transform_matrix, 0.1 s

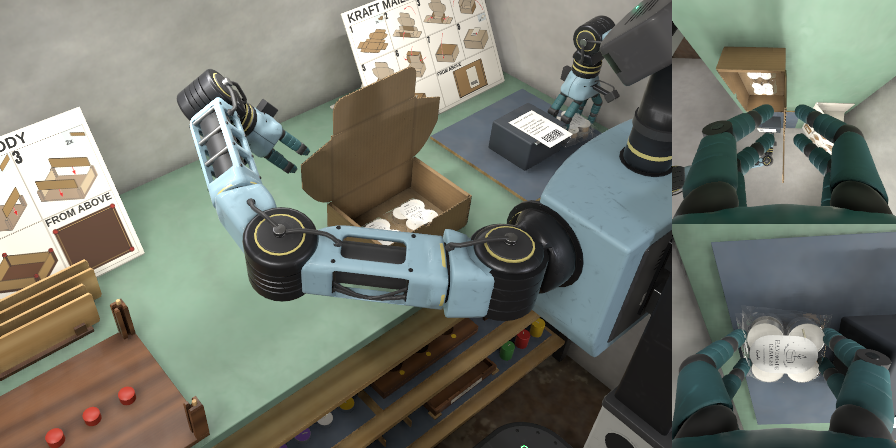R 460 -494 843, 0 0 -100, 3 100 0, 75, tips 18 -46 131, 19 46 131, -19 46 131, -19 -46 131. L 552 221 1041, 0 -64 -77, 100 2 -2, 21, tips 19 19 131, 19 -18 131, -19 -19 131, -19 19 131. Base. Camera -277 773 1808, 57 -45 -69, -62 -79 0
right matrix: -1.000 0.028 -0.003 0.460 0.028 1.000 0.000 -0.494 0.003 0.000 -1.000 0.843; gripper: 0.075; thumb: 0.018 -0.046 0.131; index: 0.019 0.046 0.131; middle: -0.019 0.046 0.131; ring: -0.019 -0.046 0.131
left matrix: -0.025 1.000 -0.004 0.552 0.765 0.017 -0.643 0.221 -0.643 -0.019 -0.766 1.041; gripper: 0.021; thumb: 0.019 0.019 0.131; index: 0.019 -0.018 0.131; middle: -0.019 -0.019 0.131; ring: -0.019 0.019 0.131
base: 0.000 0.000 0.000

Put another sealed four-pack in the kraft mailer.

right matrix: -1.000 0.027 -0.004 0.460 0.027 1.000 0.002 -0.494 0.004 0.002 -1.000 0.862; gripper: 0.060; thumb: 0.018 -0.032 0.130; index: 0.019 0.024 0.130; middle: -0.019 0.023 0.130; ring: -0.019 -0.024 0.130
left matrix: -0.025 1.000 -0.005 0.552 0.765 0.017 -0.644 0.221 -0.644 -0.020 -0.765 1.041; gripper: 0.022; index: 0.019 -0.019 0.131
